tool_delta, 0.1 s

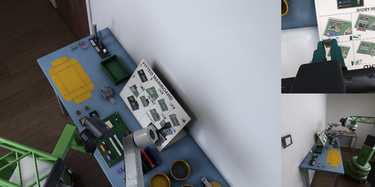R 186 1411 546, 44 82 37, -65 0 76, 15. Base. Camera 2425, 5 88 48, 100 -6 0

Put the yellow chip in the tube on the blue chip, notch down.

R500500500500500500494 B466522505
